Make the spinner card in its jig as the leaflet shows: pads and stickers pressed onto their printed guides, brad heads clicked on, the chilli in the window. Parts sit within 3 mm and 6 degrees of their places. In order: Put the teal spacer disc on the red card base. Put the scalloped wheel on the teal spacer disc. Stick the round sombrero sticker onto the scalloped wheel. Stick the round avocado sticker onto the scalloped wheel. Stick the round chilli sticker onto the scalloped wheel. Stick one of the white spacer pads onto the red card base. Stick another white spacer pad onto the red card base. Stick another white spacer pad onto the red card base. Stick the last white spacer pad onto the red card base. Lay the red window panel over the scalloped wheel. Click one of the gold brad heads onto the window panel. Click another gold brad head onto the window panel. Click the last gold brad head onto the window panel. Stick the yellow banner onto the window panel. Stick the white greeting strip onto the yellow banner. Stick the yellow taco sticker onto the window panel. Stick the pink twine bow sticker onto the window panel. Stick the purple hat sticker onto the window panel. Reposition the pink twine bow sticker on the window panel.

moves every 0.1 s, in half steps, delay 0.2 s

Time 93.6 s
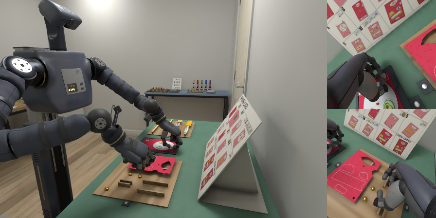C514 R475588402495594535599509489017t517525606i517570607m507544575r490540566l479539560e380550357 L507600460500600500403500525003t518467607i518442608m506455563r489457556l478458551e463562544

L500506500
L500506500
L500508500
L500508500
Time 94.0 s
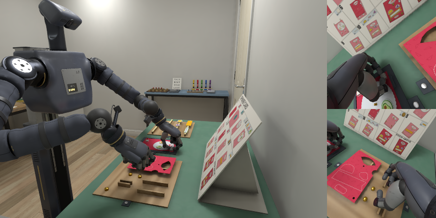C514 R475588402495594535599509489017t517525606i517570607m507544575r490540566l479539560e380550356 L507602460500600500403500526003t518467607i518442608m506455563r489457556l478458551e463562544

L500508500t500495498i501504498
L502504500t500498499i500502499
L502500500t500501500i500499500
Lt500502500
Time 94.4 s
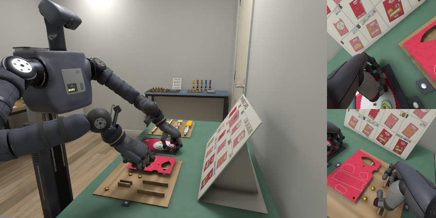C514 R475587402495594535599509489017t517525606i517570607m507544575r490540566l479539560e380550356 L507603460500600500403500525003t518467606i518442608m506455563r489457556l478458551e463562544

L502500500
hold
hold
R501506506 L500488500t500504500i499495500
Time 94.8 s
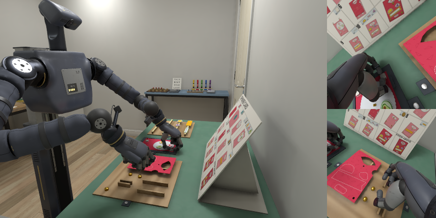C514 R475588402495594535599509489017t517525606i517570607m507544575r490540566l479539560e380550356 L508603460500600500403500526005t518468606i518441608m506455563r489457556l478458551e463562544

R503512512 L500474500t499508500i498490500m500501505r500500502l501502504
R506522522 L495452494496500500500t499507500m500502507r500502507l501501503
R506526526 L485440485490500501500i499494500m500502508l501502506
R504524524 L463450463476500502500m500500506r500501502
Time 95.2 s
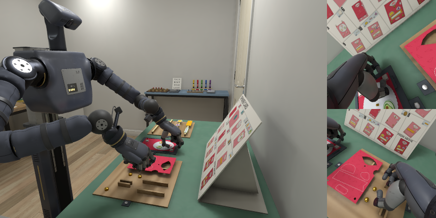C514 R476589404495594535599510489017t517525606i517570607m507544575r490540566l479539560e380551357 L508599459500600500403500525014t518474606i517434608m506456565r489458558l478459552e463562544

R503516516 L441474443464500505500m500499504r500500502l500500502
R501508510 L438500439462500505500m500499503r500500502l500500502e470534497
L449516450468500505500r501501503e468532501
R500500500 L465522465478500504500r500500502e474526502
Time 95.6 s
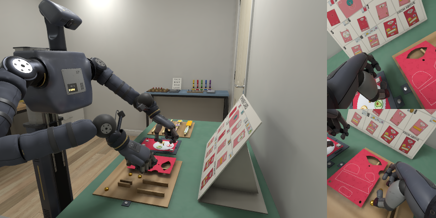C514 R477594408495594535599509489017t517525606i517570607m507544575r490540566l479539560e382554360 L498591450497598480403502525018t517476606i517430608m506457573r490459563l478460557e462564543

L478518480486500501500r500500502l501500501
L489510491492500501500l501500501
hold
Ll500500501
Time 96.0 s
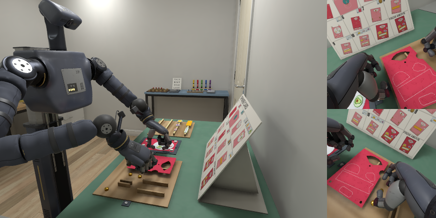C514 R477594408495594535599509489017t517525606i517570607m507544575r490540566l479539560e382554360 L492594443496594466403504525018t517476606i517430608m506457574r490460566l479461559e457569543

hold
R500502500 L500502500
R498508500 L500508498
R498516502500502500500 L500516498500502500500
R498520504 L500520496
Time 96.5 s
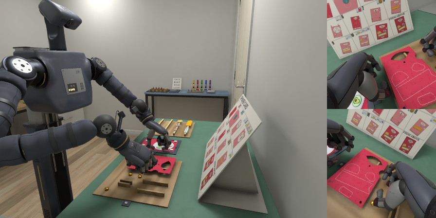C514 R477594408495594535599509489017t517525606i517570607m507544575r490540566l479539560e382554360 L492595442495594466403504525018t517476606i517430608m506457574r490459566l478461560e456569543

R498520504500502500500 L500520498500502500500
R498516502500502500500 L500516498
R498514502 L500514500
R500510500 L500510500
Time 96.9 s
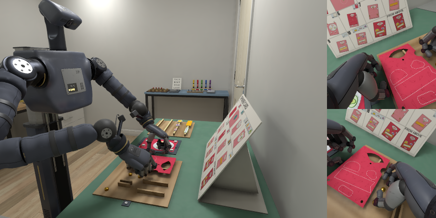C514 R476598409495594535599510488017t517525606i517570607m507544575r490540566l479539560e381556361 L491599442495594466404504526018t517476606i517430608m506457574r490459566l478461560e455571543

R500506500 L500506498
R500502504 L500504496
R501500510 L497502492
R503500510 L497500492
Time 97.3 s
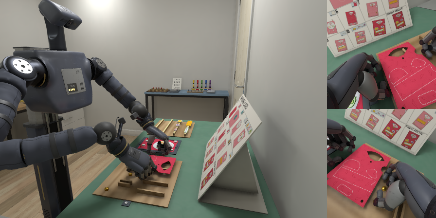C514 R476600409495594535599510487017t517525606i517570607m507544575r490540566l479539560e381557361 L492601441495594466404504526018t517476606i517430608m506457574r490459566l478461560e454571543

R503500508 L497498494
R503500506 L497498494
R501500508i500500501 L497500492t501500500
hold
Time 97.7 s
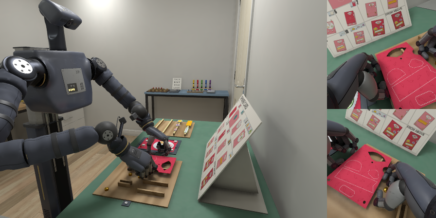C514 R477600410495594535599510487017t517525606i517569607m507544575r490540566l479539560e382558362 L491601440495594466404504526018t516476606i517430608m506457574r490459566l478461560e454571542

hold
R501498506i500501501 L495496494500502500500t502500501
R501494506 L495494494
R501488506 L497488494t503500501
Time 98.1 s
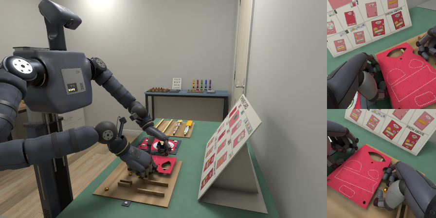C514 R477600410496594535599510487017t517525606i517569607m507544575r490540566l479539560e382558362 L491601440495594466403504526017t516476606i517430607m506457574r490459566l478461560e454571542

R501480508 L498480496
R502470518 L499470506
R503466534 L500466522
R507472560 L504472548t503500500e508484545
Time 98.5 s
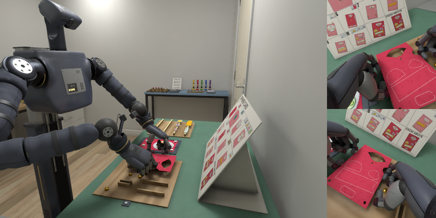C514 R477598411496594535599510487017t517525606i517569608m507544575r490540566l479539560e382557362 L491599440495594466404504526017t516476607i517430608m506457574r490459566l478461560e455571542

R512482583 L508482572
R515492601 L512490589500500500500t504500500
R516496611 L513496599
R514498615500496500500 L511500603
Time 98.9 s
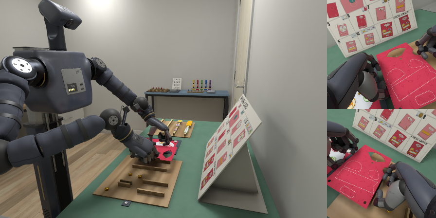C514 R478593421496594535599510487017t517525606i517570608m507544575r490540566l479539560e388559365 L493593450495594466404504526017t516476606i517430608m506457574r490459566l478461560e456568551

R514500615e562524563 L511500603e475462601
R514506607e554520561 L510506593498498500500i500500501e474458591
R512512593e543520558 L509512581
R509520576 L508518564t504499500
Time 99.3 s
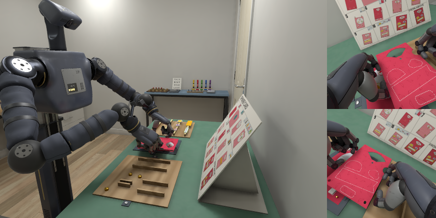C514 R482593445495594535599510488017t517525606i517570608m507544575r490540566l479539560e400565377 L496593475495594466404505526017t517476606i517430608m506457574r490459566l478461560e451562572

R505522560 L504520546
R504518542 L503518528
R503514528 L501512514
L498506504
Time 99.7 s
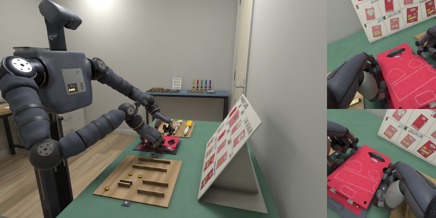C514 R484597459495594534599510488017t517525606i517570608m507544575r490540566l479539560e407569387 L498597488496594466403505525017t516476606i517430608m506457574r490459566l478461560e446555586

R499502510 Li500500499
L497500494
hold
Ri500499500
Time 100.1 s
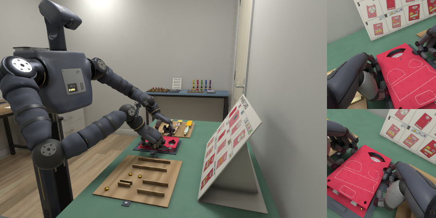C514 R484598460495594535599510487017t517525606i517570608m507544575r490540566l479539560e408570390 L498598490495594466403505525017t517476606i517430608m506457574r490459566l478461560e444554588

R497500508 L495500494t505500501i500501500
R491500509 L490500495500500500500
R487500509 L486500495
R487502509 L486504497
R487506511 L488506497t505499500
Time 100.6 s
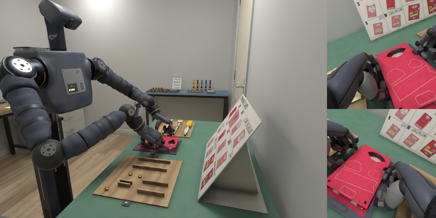C514 R484598461495594535599510487017t517524606i517570608m507544575r490540566l479539560e407570390 L498599491495594466403504525018t517476607i517431607m506457574r490459566l478461560e444554588

R489510511 L490508495
R493510509i501499499 L491508495
R497508508 L493508495
R499508508 L497508494500500500500i500499500
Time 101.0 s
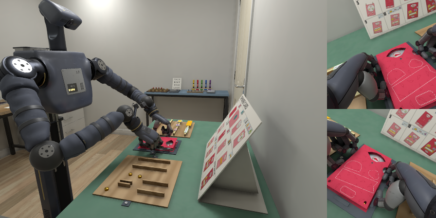C514 R482600461495594534599510487017t517524606i517570608m507544575r490540566l479539560e406571389 L496600491495594466403504525017t517476607i517431607m506457574r490459566l478461560e443554589

R499508508i500499500 L499508494t505498500
R499506506 L497506494
R499504506 L497504494
R497504506 L497504492
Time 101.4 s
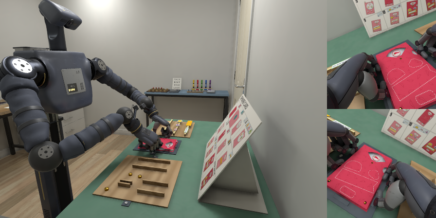C514 R481601461495594535599510487017t517524606i517570607m507544575r490540566l479539560e405572390 L495602491495594466404504526017t517476606i517430607m506457574r490459566l478461560e442555589

hold
Ri500499501 L497500494
R499502508
hold
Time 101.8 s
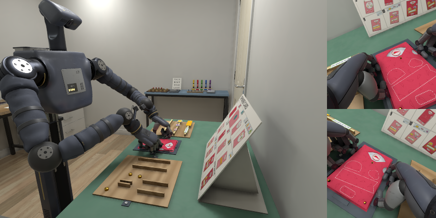C514 R481602461495594535599509487017t517524606i517569607m507544575r490540566l479539560e404572390 L495603491495594466404504526017t517476606i517430607m506457574r490459566l478461560e442555589

hold
R496502504i500500501 L500500498
R496502502 L500500500
R496502498 L500500504
R496502496i500500501 L502498504t503500500
L502498504t501500500
